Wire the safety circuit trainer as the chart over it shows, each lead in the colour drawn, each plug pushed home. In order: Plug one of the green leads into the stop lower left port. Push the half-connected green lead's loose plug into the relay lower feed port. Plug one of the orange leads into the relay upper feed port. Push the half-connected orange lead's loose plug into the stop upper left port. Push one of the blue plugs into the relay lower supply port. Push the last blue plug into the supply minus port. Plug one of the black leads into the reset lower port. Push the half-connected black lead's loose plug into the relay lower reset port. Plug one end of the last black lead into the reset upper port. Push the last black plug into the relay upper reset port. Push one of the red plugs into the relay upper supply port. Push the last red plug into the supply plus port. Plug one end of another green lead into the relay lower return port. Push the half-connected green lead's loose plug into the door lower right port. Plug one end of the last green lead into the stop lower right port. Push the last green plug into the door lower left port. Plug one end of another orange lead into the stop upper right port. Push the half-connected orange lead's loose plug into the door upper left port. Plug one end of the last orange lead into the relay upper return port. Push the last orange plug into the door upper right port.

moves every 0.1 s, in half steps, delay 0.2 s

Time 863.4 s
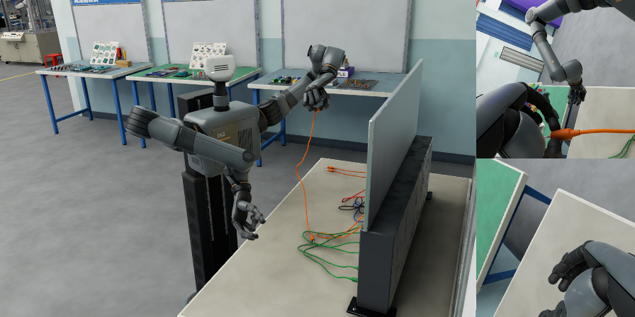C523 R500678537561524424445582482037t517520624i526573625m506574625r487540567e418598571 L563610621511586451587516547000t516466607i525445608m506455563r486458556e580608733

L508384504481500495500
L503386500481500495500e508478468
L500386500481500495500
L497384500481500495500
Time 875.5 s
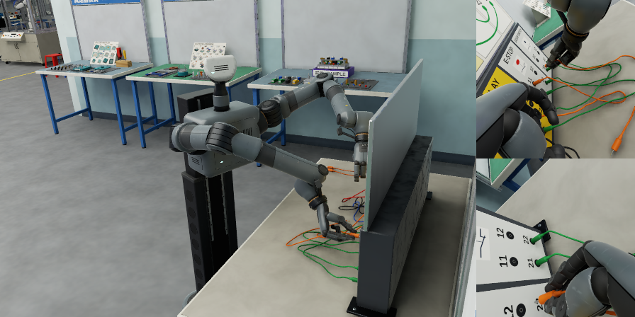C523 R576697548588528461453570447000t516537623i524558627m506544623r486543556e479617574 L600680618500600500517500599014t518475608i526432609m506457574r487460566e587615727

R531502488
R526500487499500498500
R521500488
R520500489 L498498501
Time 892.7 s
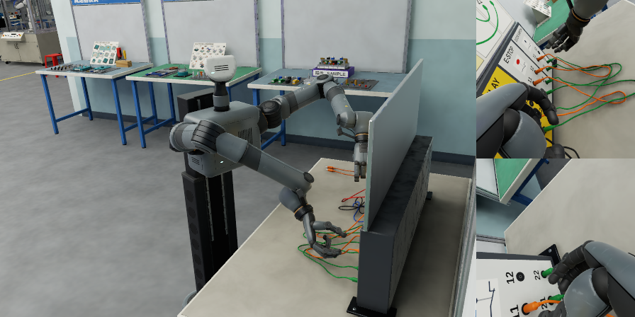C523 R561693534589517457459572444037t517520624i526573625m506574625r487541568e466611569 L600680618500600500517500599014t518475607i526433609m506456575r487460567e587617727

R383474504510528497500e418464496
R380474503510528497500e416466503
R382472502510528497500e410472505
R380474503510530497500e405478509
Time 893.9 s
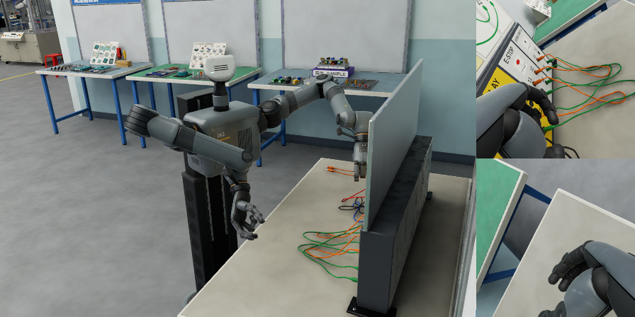C523 R499678537561524425446582482037t517520624i526573625m506574625r487541567e418597572 L600680618500600500517500599014t518475607i526433609m506456575r487460567e587617727

B500500503
B500500510
B500500521
B500500531
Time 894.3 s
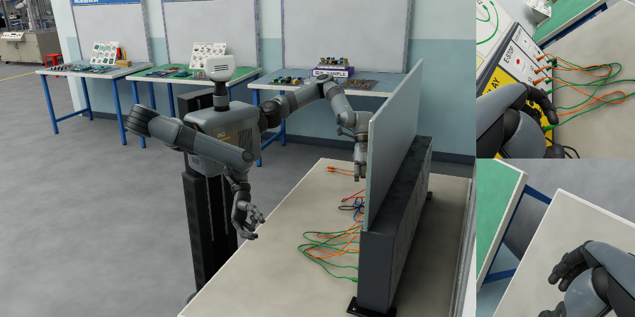C523 R500678537561524425446582482037t517520624i526573625m506574625r487541567e418597572 L600680618500600500517500599014t518475607i526433609m506456575r487460567e587617727

R504498502 L502500503 B500500540
B500500548
R501500502 L501500504 B500500555
B500500562
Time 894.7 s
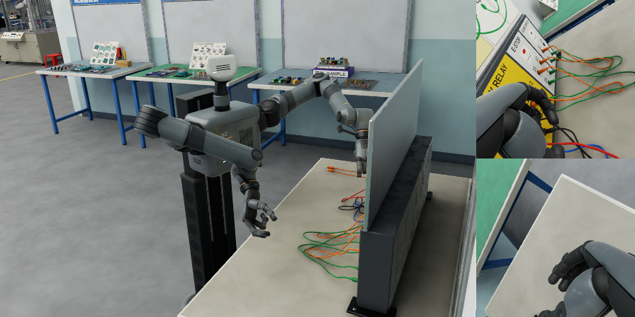C523 R512678540567524430447582478037t517520624i526573625m506574625r487541567e427597568 L605680629500600500508500600014t518475607i526433609m506456575r487460567e583617737

R501500502 B500500568
B500500573
B500500578
B500500581
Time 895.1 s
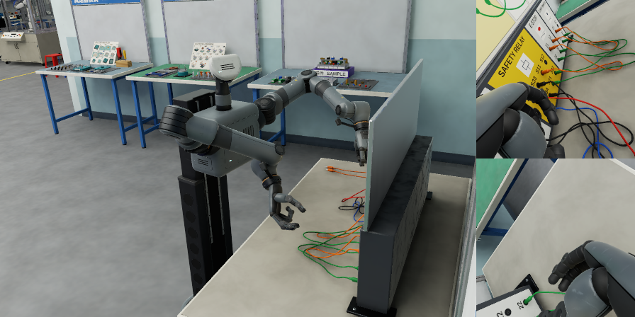C523 R536678550579524443452582469037t517520624i526573625m506574625r487541567e449597563 L612680655500600500491500600014t518475607i526433609m506456575r487460567e571617757

B500500583
B500500583
B500500584
B500500582
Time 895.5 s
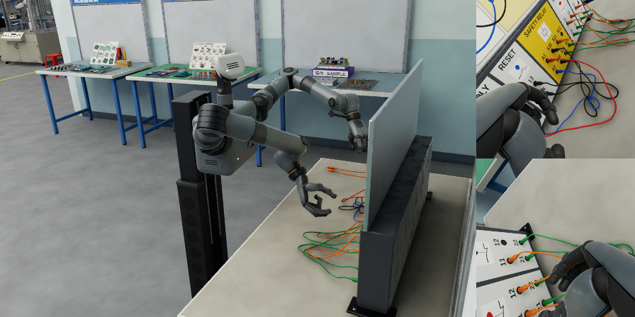C523 R566678571590524463461582458037t517520624i526573625m506574625r487541567e477597562 L614680690500600500468500595014t518475607i526433609m506456575r487460567e550617779

B500500580
B500500575
B500500571
B500500565
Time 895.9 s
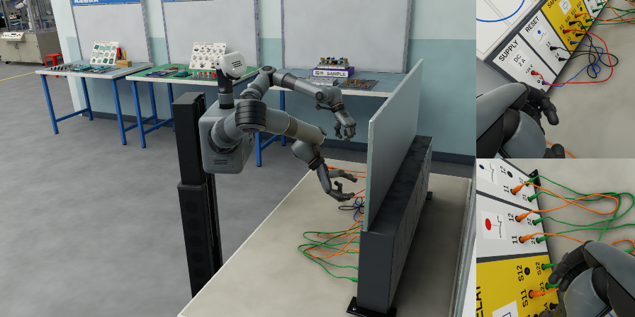C523 R589678598596524486472582450037t517520624i526573625m506574625r487541567e506597568 L608680725500600500446500584014t518475607i526433609m506456575r487460567e524617797

B500500558
B500500549
R499500498 B500500541
L500498497 B500500532
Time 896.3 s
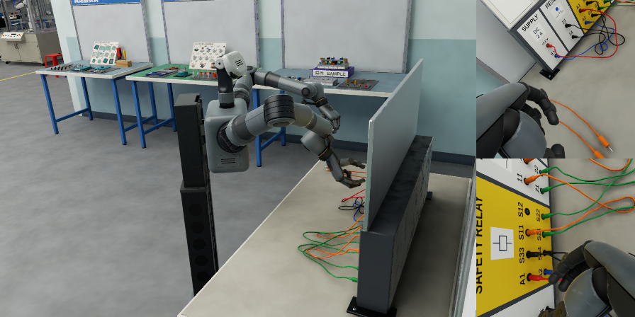C523 R603678623597524505482582445037t517520624i526573625m506574625r487541567e527597578 L597680752500600500430500572014t518475607i526433609m506456575r487460567e501617806

R499500496 B500500523
B500500513
L502500496
hold
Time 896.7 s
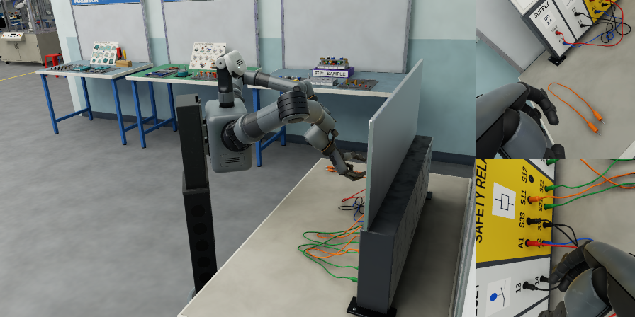C523 R608678637596524514488582444037t517520624i526573625m506574625r487541567e537597585 L589680765500600500423500564014t518475607i526433609m506456575r487460567e488617809

hold
hold
hold
R500498503 L499504496500486500500
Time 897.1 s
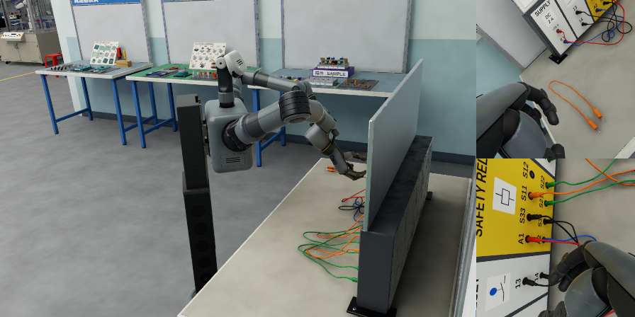C523 R609678638596524515488582444037t517520624i526573625m506574625r487541567e538597585 L588680766500600500423500564014t518475607i526433609m506456575r487460567e487617809

R501498504 L501508489500472500500
L502512483500456500500
L503516478500442500500
L502522473502436499500
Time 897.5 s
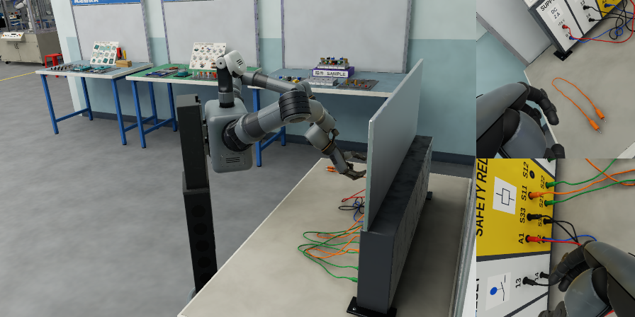C523 R609678639596524515488582444037t517520624i526573625m506574625r487541567e538597585 L589681764500600500417500556014t518475607i526433609m506456575r487460567e487617809

L503526472502436499500
L503532472500434497500
L504536473500434497500
L503540472502434499500
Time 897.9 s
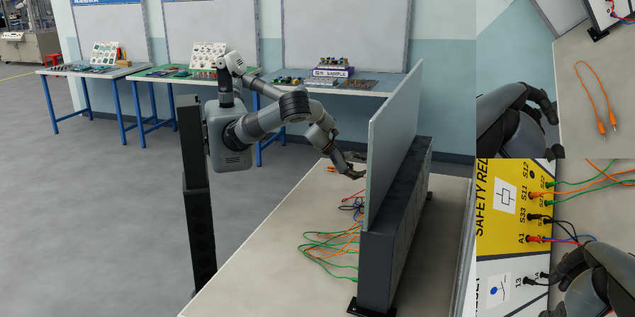C523 R609678639596524515488582444037t517520624i526573625m506574625r487541567e538597585 L589685760499600500402499520014t518475607i526433609m506456575r487460567e489619809

L503544472500434500500e577538487
L504548473500434500500e585542478
R500500500 L504552473502434499500e585548476
L502558473502434499500e587552464
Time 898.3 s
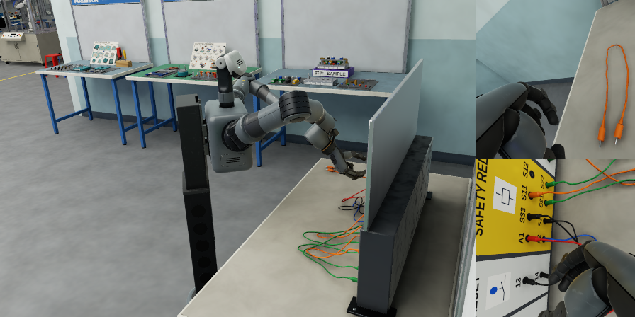C523 R609678639596524515488582444037t517520624i526573625m506574625r487541567e538597585 L590694754500600500406500466014t518475607i526433609m506456575r487460567e502627808

L503564475502434499500
L504566473501436502500
L503566475501438502500
L501556479502450499500
